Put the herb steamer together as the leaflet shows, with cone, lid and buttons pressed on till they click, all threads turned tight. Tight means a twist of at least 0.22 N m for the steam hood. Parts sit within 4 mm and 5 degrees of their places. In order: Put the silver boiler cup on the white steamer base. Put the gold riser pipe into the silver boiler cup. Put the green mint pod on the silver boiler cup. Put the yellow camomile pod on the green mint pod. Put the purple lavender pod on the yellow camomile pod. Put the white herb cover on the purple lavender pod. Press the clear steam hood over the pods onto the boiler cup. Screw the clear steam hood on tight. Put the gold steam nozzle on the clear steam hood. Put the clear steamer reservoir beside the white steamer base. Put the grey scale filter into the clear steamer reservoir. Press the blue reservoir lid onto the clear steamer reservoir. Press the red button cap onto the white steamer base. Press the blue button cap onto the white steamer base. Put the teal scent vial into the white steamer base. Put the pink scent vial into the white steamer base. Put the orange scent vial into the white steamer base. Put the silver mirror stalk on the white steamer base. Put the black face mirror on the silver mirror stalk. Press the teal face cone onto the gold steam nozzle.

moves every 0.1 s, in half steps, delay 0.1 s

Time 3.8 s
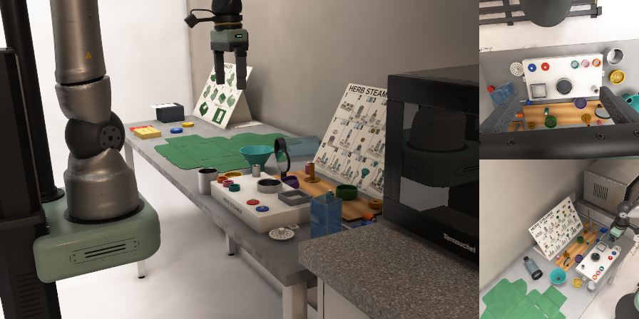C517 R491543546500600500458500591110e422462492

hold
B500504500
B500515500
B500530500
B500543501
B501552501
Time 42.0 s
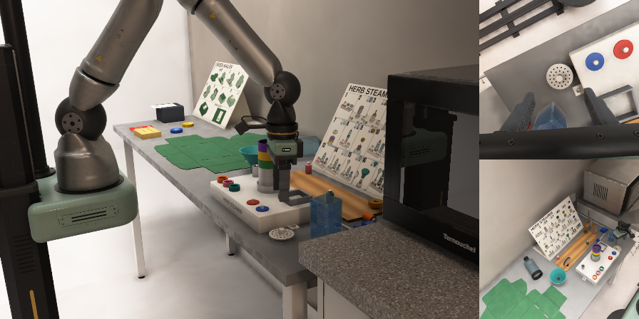C517 R517605509498600499492501600067e459481533

R499560502501500496500
R500532500
R500510500
hold
hold
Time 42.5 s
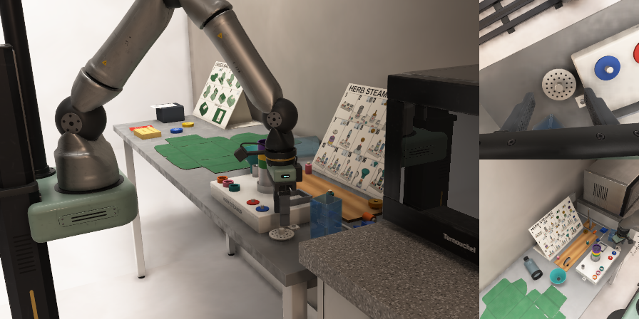C517 R517613509500600500492500600067e464485531

R500498500500500500460
R500500500500500500460
R500500500500500500476
hold
R500502500
R498520499
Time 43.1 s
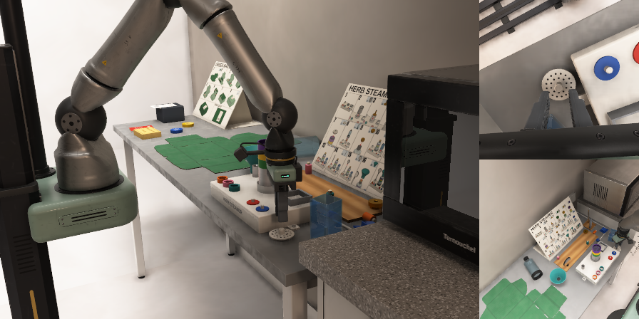C517 R517613509500600500492500600026e464485531

R498540499
R498540499
R500530500
R499516502
hold
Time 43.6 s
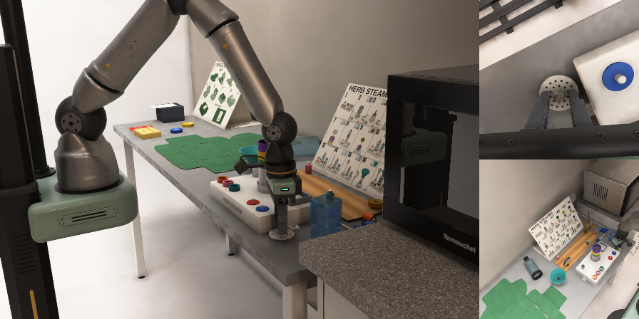C517 R516622509500600500492500600026e468489529

R500500500
hold
R500500500500500500474
R500500500
hold
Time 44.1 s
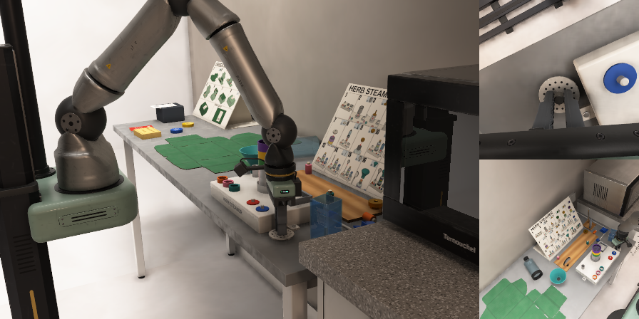C517 R516622509500600500492500600012e468489529

hold
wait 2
R500474500
R500444500
R500418500e455458521
R500404500
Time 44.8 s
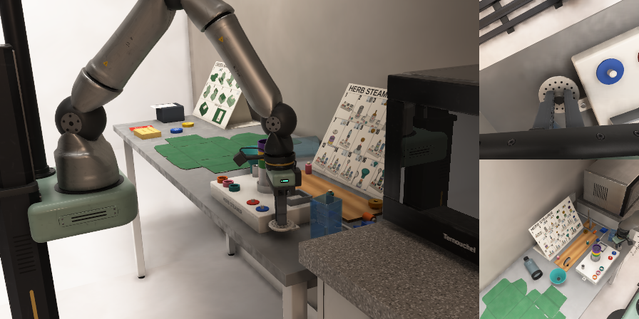C517 R516611509500600500492500600012e462483532

R499398502
R500398506
R499404519
R498412532
R497428546
